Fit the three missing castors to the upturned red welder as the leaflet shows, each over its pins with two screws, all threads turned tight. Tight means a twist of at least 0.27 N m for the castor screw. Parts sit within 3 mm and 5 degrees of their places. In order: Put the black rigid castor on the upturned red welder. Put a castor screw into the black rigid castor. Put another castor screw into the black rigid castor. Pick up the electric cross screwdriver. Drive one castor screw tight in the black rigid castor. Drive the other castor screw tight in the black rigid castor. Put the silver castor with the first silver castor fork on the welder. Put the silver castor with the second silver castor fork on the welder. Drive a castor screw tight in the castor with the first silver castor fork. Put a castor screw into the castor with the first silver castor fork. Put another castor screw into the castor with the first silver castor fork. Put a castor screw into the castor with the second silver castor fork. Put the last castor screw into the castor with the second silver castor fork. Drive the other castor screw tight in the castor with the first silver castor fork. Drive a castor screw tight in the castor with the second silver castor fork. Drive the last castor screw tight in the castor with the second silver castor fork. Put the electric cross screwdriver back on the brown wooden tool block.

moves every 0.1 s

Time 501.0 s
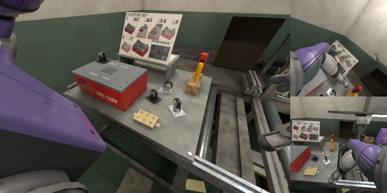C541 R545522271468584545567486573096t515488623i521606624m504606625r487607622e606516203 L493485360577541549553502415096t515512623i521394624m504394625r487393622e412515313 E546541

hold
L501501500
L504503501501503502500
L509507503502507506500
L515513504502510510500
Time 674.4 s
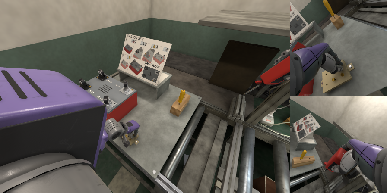C543 R617543327499594535496465594035t519519625i524570625m507569625r490544556e616525216 L487651326500600500438500422003t515465624i521450626m504444625r488451622e416591259 E537544

L500501500t501493499
Lt500495499m500505499
hold
hold
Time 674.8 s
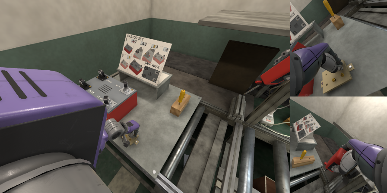C543 R617543327499594535496465594035t519519625i524570625m507569625r490544556e616525216 L487651326500600500438500422001t516464625i521450626m504445626r488453621e416591259 E537544

L500502500
hold
L501502500
L502502501
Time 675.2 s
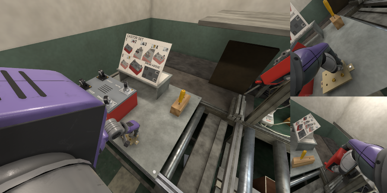C543 R617543327499594535496465594035t519519625i524570625m507569625r490544556e616525216 L487651326500600500438500422001t516464625i521450625m504446626r488453621e416591259 E537544

hold
L502502500
hold
L501502500
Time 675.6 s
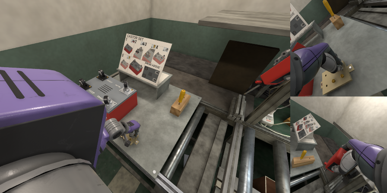C543 R617543327499594535496465594035t519519625i524570625m507569625r490544556e616525216 L488651327500600500438500422001t516464625i521451625m504446626r488453621e416591259 E537544

hold
hold
L500500500
hold
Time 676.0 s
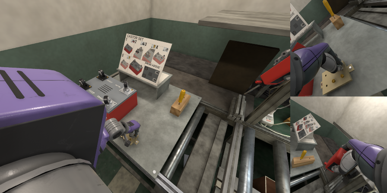C543 R617543327499594535496465594035t519519625i524570625m507569625r490544556e616525216 L488651326500600500438500422001t516464625i521451625m504446626r488453621e416591259 E537544

hold
hold
Lt499497499m500502499
Lt500499500m500501500
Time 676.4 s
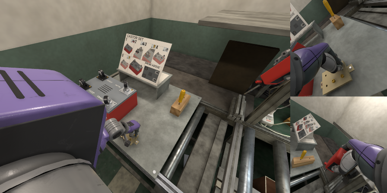C543 R617543327499594535496465594035t519519625i524570625m507569625r490544556e616525216 L488651327500600500438500422001t516464625i521451625m504446626r488453621e416591259 E537544

Lt500501500i500499500m500499500r500499500
Lt500502500i500498500m500498500r500498500
Lt500502500i500495501m500497500r500497500
Lt500502500i500494501m500497500r500497500
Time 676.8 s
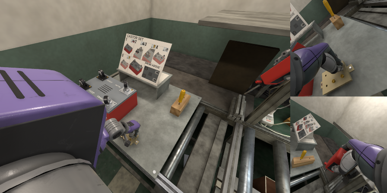C543 R617543327499594535496465594035t519519625i524570625m507569625r490544556e616525216 L488651326500600500438500422003t516466625i520452625m503444626r488451621e416591259 E537544

Lt500507500i500491500m500492500r500489500
Lt500508499i500485501r500491500
Lt500508499m500496500r500491500
Lt499503499r500493501
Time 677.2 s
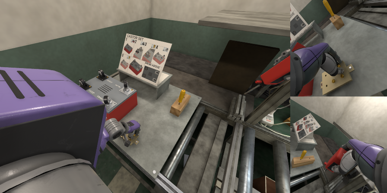C543 R617543327499594535496465594035t519519625i524570625m507569625r490544556e616525216 L488651326500600500438500422021t515474624i520439626m503437626r488441621e416591259 E537544

Lt500497500
Lt500495501
hold
L499500499t500498500i501500499
